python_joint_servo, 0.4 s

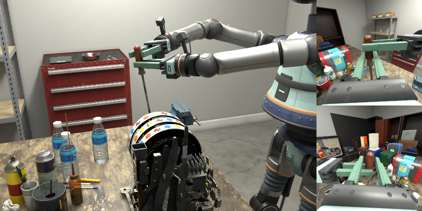R joints 109 12 -112 55 -128 -5 71, 724 52 1331, 72 69 -2, 68 -72 -14, 36. L joints 114 24 -127 62 -128 -20 72, 720 52 1302, 69 -73 -7, -72 -69 6, 22. Torso joints 433. Camera 941 1044 1540, -25 -90 -35, -96 28 -2
right.servo_j([1.897, 0.202, -1.952, 0.968, -2.234, -0.084, 1.239])
right.gripper.move(0.036)
left.servo_j([1.990, 0.411, -2.209, 1.081, -2.243, -0.343, 1.252])
left.gripper.move(0.022)
torso.move(0.433)

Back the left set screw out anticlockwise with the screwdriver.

right.servo_j([1.724, 0.222, -1.545, 1.079, -2.487, 0.321, 1.137])
left.servo_j([1.814, 0.513, -1.784, 1.260, -2.224, 0.107, 0.923])
left.gripper.move(0.000)
